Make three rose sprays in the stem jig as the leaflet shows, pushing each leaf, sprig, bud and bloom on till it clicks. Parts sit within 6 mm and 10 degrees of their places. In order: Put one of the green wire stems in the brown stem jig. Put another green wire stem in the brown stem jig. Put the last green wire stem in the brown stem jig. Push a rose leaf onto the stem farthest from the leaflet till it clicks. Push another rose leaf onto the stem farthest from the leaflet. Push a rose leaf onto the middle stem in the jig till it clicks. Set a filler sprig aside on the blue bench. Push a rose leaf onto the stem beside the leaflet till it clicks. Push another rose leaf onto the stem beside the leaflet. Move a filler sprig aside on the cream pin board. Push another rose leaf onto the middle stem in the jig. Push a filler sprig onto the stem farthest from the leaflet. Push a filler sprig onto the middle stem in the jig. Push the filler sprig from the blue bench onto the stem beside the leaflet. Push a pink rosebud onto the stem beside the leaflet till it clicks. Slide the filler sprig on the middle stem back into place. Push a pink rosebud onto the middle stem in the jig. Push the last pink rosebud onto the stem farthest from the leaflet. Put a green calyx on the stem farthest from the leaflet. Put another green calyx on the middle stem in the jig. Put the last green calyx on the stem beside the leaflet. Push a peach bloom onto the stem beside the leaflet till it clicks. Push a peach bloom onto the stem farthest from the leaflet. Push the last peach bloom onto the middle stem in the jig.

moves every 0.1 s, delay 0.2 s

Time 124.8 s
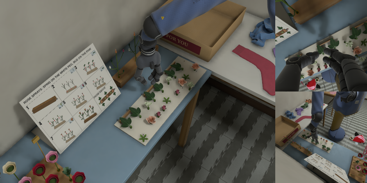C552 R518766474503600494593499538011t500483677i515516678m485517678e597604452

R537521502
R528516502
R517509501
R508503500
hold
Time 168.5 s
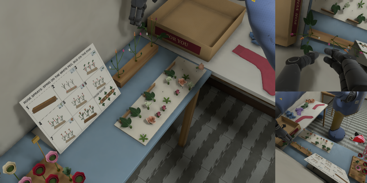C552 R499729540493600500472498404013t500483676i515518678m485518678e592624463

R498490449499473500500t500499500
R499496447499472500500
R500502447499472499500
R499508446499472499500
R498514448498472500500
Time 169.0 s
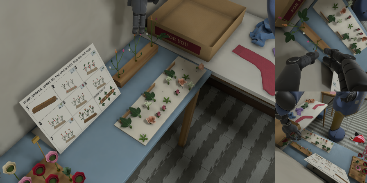C552 R498723513494600498521499402011t500482677i515516678m485516678e601609457

R498518450498473500500
R499521452499474500500
R499523453499474500500
R499524455499473500500
R499526455499471501500
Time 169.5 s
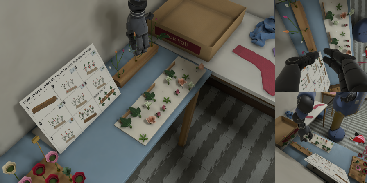C552 R497732487497600495565498424012t500482677i515516678m485516678e601605454

R499528455499472501500
R500530455499474500500
R499529456500474500500
R499528457500473501500
R499528457499472501500
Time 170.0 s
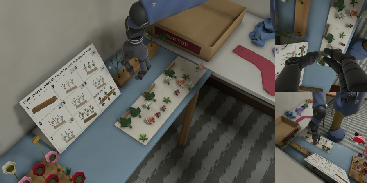C552 R497748463501600494594497465012t500482677i515516678m485516678e593605451

R499529456499472500500
R499529456499472500500e469507490
R499528455499471501500
R499526455500472501500
R499524457500475501500
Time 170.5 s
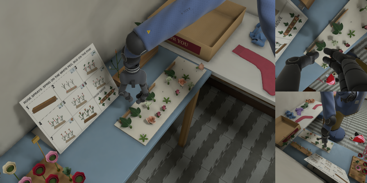C552 R496764441504600495599497515012t500482677i515516678m485516678e580606445

R499518465499481501500
R500512476499487500500
R502505487499493500500
hold
hold
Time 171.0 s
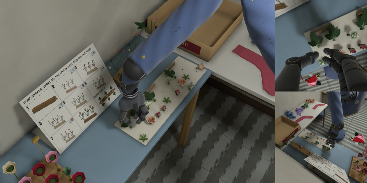C552 R496775423505600497586497550012t500482677i515516678m485516678e570609439

hold
hold
hold
hold
R500498501
hold
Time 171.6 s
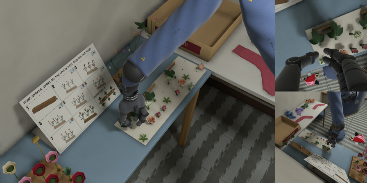C552 R495775422505600496586498550012t500482677i515516678m485516678e570609440

hold
hold
R500502499
R499507500501500500500
R498514500
R497518500
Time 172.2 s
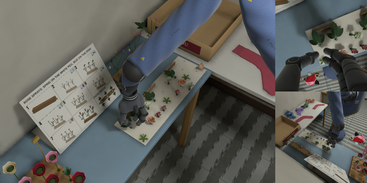C552 R495776423505600496586498550012t500482677i515516678m485516678e569610440

R498517500501500501500
R500513500
R501510500
R501508500
R501505499
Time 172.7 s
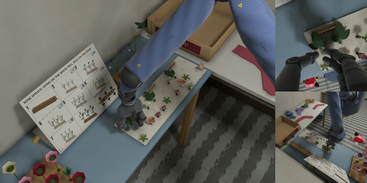C552 R493785423505600498586497550012t500482677i515516678m485516678e564616441

R501502499
hold
hold
hold
hold
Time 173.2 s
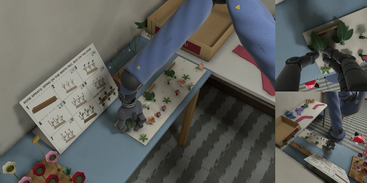C552 R493787423504600498586498550011t500483676i515516678m485516678e563617441

hold
R501499500t500504501i500495500m500495500
R501498501
Rt500504500m500495500
R501499501t500506500i500499500m500494500
Rt500502499m500499500
Rt500504498i500497499m500498499
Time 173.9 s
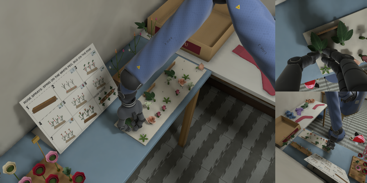C552 R493786423504600497586498550003t500486677i515513678m485510678e563617441

Rt500504498
Ri500496499m500498499
Rm500499500
R501498500t500502500
R501497500
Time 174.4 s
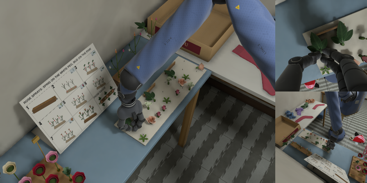C552 R493787424504600498586497550000t500489676i515513678m485508677e563617441

R501495500i500496499
R501490500
R501486500
R501480499e502490494
R502477499e504488493
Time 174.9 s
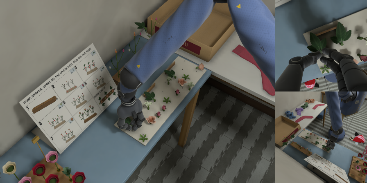C552 R493783424504600498586497550000t500489677i515512678m485508678e565615441

R501479499
R501485499
R501491500
hold
hold
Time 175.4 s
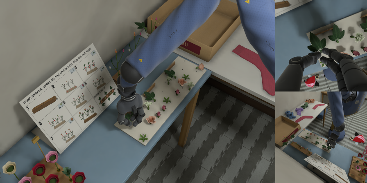C552 R493775424504600498586497550000t500489677i515512678m485508678e568609438

hold
hold
R503496505500505500500
R505493513500511500500
R507490523500520500500
R509488529500526500500
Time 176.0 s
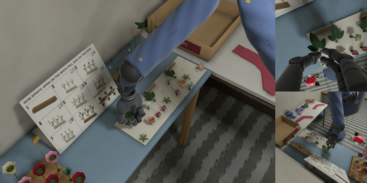C552 R493775425504600497589497546000t500489677i515512678m485508678e570609440

R511487535501530500500
R511486538501532501500
R511486539501533501500t500503499i500496499m500499500
R511487538501533500500t500504498m500498499
R511489536501532499500
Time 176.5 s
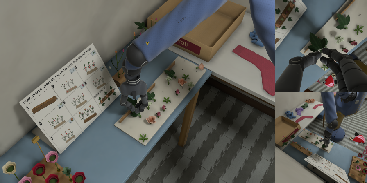C552 R497769443502600496600498497000t500489677i515512678m485508678e585611452

R510489536501531500500i500495498e517507513
R511489538501532500500t500503499e517506512
R512488540501532500500
R512489540501532500500
R511490538501532500500
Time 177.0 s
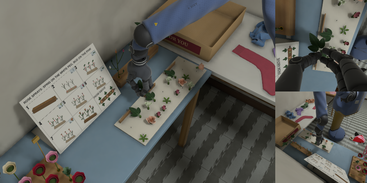C552 R502764463499600496581498441000t500490676i515512679m485506677e597613459

R511491536501532500500
R511490536502531499500
R511490538501531499500
R511489540501532500500
R511489539501532500500
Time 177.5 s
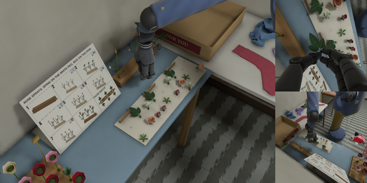C552 R507759486497600498529499404000t500490676i515511678m485506677e606617464

R511489537502532499500
R510490535502532499500
R509490532501529500500
R508492526501523500500
R507494520501516499500
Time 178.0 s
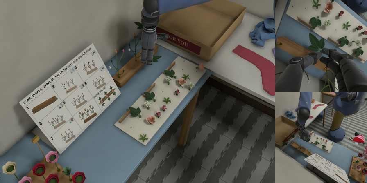C552 R512754506497600500472499404000t500491676i515511678m485506677e611622468

R503496510501508499500
R502497502
hold
hold
hold
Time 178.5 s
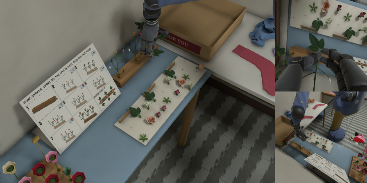C552 R513753512498600501458500409000t500491676i515511678m485506677e611623469

hold
R497498502
R493498505
R488499510
R484500513
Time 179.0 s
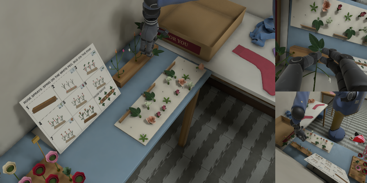C552 R511753513498600502458501409000t500491676i515511678m485506677e609624469

R482500514
R483501513
R487503510501500501500
R491504506
R497503503
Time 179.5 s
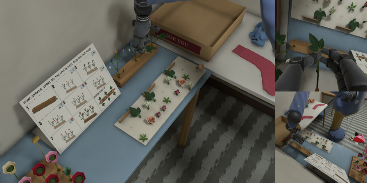C552 R502754519498600501458500409000t500491676i515511678m485506677e599629469

R500503500
R501504499
R501504499
R501503499
hold
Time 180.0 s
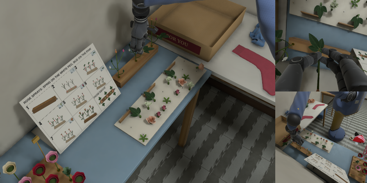C552 R501757520498600502458501409000t500491676i515511678m485506677e598632469

R502499499
hold
hold
hold
hold
Rt500501500i500497499
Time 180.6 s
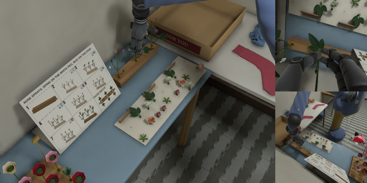C552 R501758520498600502458501409000t500491676i515511678m485506677e598632470

Rt500499500i500500501
Rt500498500i500502500m500502500
Rt500497500i500503500m500503500
Rt500496499i500504499m500505500
Rt500492500i500508500m500509501
Rt500484500i500515500m500517501
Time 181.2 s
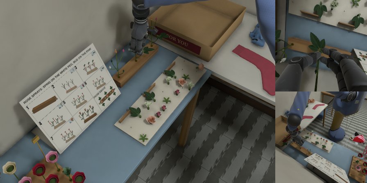C552 R501758520498600502458501409001t500487676i515514678m485509677e598632470

Rt500481501i500517500m500521501
hold
Rm500510500
hold
Rm500502500
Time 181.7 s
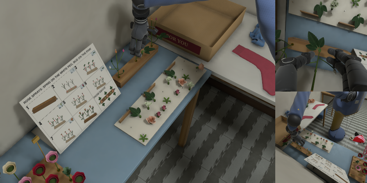C552 R501758520498600502458501409042t500467677i515532678m485531678e598632470

hold
R502498497
R503497495
R505496493
R506497492
R505498493
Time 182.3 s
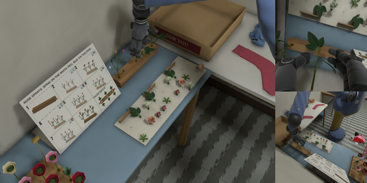C552 R502757518498600502458501409044t500466677i515532678m485532678e599631470

R504498495
R504498495
R504498496
R503498497
hold
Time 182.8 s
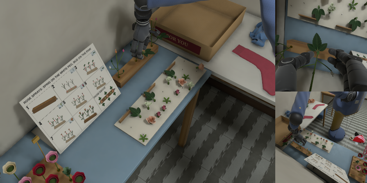C552 R503757516498600502458501409044t500466677i515532678m485532678e602630470

hold
hold
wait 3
R502498499
R503498498
hold
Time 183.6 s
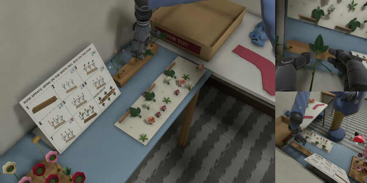C552 R504757516498600502458501409044t500466677i515532678m485532678e602630470

R502498498
hold
R502498499
hold
hold
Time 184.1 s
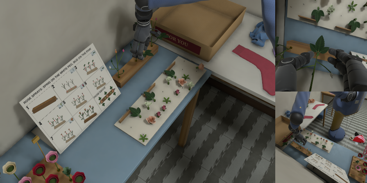C552 R504757516498600502458501409044t500466677i515532678m485532678e602629470

hold
R500497499
R499495500
R498493498
R497491496
R496491492
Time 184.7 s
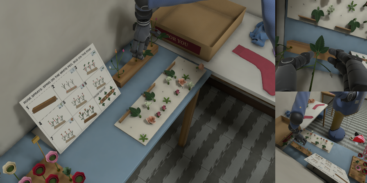C552 R504756516498600502458501409044t500466677i515532678m485532678e602629470

R497493489
R498496489
R499498492
hold
R501498498
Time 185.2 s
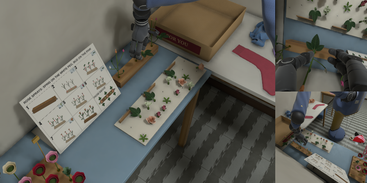C552 R502754512498600502458501409044t500466677i515532678m485532678e602628469

hold
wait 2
R501500499
R501502499
R501504498
R501504498
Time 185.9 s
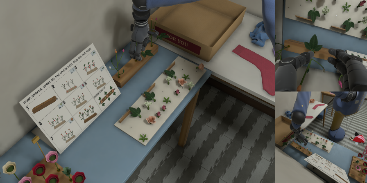C552 R501755511498600502458501409044t500466677i515532678m485532678e601628469

R501502499
R501500499
hold
hold
Rt500499500
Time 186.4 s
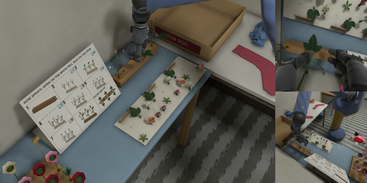C552 R501756511498600502458501409043t500467677i515532678m485532678e601629469

hold
hold
R502500499
hold
R501501499t500499500
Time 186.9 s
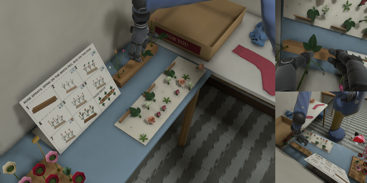C552 R501756511498600502458501409044t500466677i515532678m485532678e601629469

hold
hold
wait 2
R502501500
R503501500
R502501499
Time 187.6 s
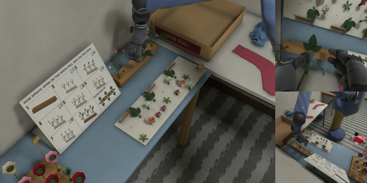C552 R501756511498600503458501409044t500466676i515532678m485532678e601629469

R501501497
R500501498
R499501499
R500501501
R502501501
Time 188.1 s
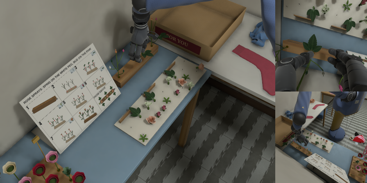C552 R501756511498600503458502409044t500466676i515532678m485532678e601629469

R502500500t500500501
R502499499t500499501
R502497498
R501494498t500499501
R501493499
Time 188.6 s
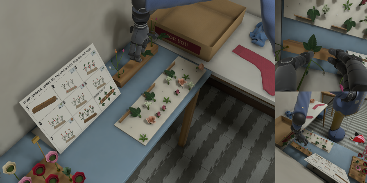C552 R501756511498600502458501409044t500466677i515532678m485532678e601629469

R501492500
Rt500501499
hold
hold
hold
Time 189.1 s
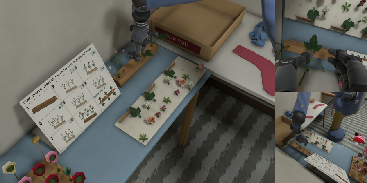C552 R501754511498600502458501409044t500466676i515532678m485532678e601628469

hold
R502499499
R502500499
R502502499
R501503500
R501502500
R502500499
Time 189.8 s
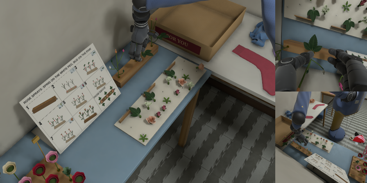C552 R501756511498600502458501409044t500466676i515532678m485532678e601629469

hold
hold
hold
hold
R501499499
